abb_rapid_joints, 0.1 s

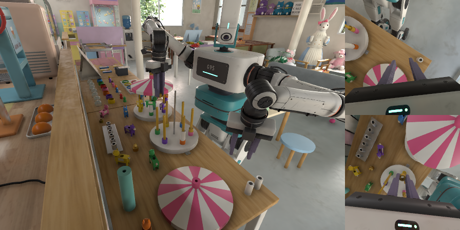R joints 133 30 -112 109 -55 82 -35, 381 -111 213, 0 -1 -100, -97 -23 0, 20. L joints 100 77 -89 110 -69 104 -111, 338 353 135, -23 -15 -96, -54 84 -1, 47. Torso joints 297. Base. Camera 826 596 549, -53 -70 -48, -81 59 2
T_ROB_R: MoveAbsJ [133.0,30.2,-112.1,109.1,-54.7,81.7,-34.8], vmax, fine, tool0;
T_ROB_R: g_MoveTo 20.4;
T_ROB_L: MoveAbsJ [99.7,77.0,-89.5,110.1,-69.4,104.3,-110.6], vmax, fine, tool0;
T_ROB_L: g_MoveTo 47.4;
Set_torso [297.4];
Set_base [0.0,0.0,0.0];

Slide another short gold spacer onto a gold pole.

T_ROB_R: MoveAbsJ [133.5,27.9,-110.5,110.4,-53.2,80.7,-31.3], vmax, fine, tool0;
T_ROB_R: g_MoveTo 0.2;
T_ROB_L: MoveAbsJ [96.2,79.7,-90.4,105.1,-75.0,103.8,-123.0], vmax, fine, tool0;
